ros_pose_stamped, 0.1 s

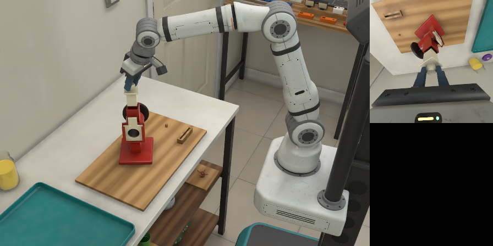R 618 159 308, 36 -8 -93, 22 98 0, 26. Camera 19 1240 1112, 28 -73 -62, -93 -36 0
pose: {position: {x: 0.6182, y: 0.1590, z: 0.3083}, orientation: {x: 0.108, y: 0.977, z: -0.019, w: 0.186}}
gripper: {position: 0.0261}

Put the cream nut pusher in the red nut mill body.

pose: {position: {x: 0.6178, y: 0.1605, z: 0.3065}, orientation: {x: 0.110, y: 0.976, z: -0.019, w: 0.186}}
gripper: {position: 0.0000}
